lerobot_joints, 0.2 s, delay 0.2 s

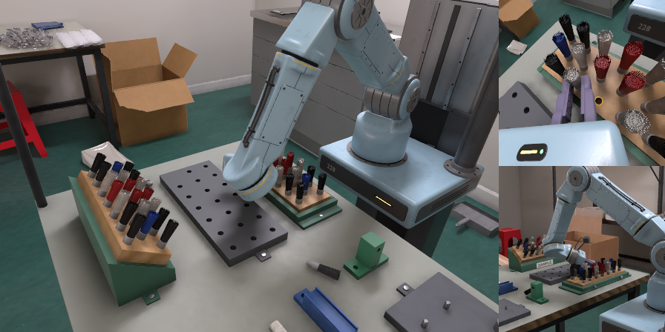R joints -12 49 -5 107 -61 99 -49, 431 -50 855, -64 -64 -44, -71 70 1, 13. Torso joints 466. Base. Camera 879 525 1307, -49 -69 -53, -82 56 3
{"j1.pos": -12.3, "j2.pos": 48.5, "j3.pos": -5.4, "j4.pos": 106.9, "j5.pos": -60.7, "j6.pos": 99.1, "j7.pos": -48.7, "grip.pos": 18, "t1.pos": 465.5, "forward.pos": 0.0, "left.pos": 0.0, "turn_left.pos": 0.0}

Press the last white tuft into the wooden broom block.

{"j1.pos": -12.1, "j2.pos": 48.5, "j3.pos": -5.3, "j4.pos": 106.9, "j5.pos": -60.6, "j6.pos": 99.2, "j7.pos": -49.1, "grip.pos": 35, "t1.pos": 466.1, "forward.pos": 0.0, "left.pos": -0.1, "turn_left.pos": 0.0}
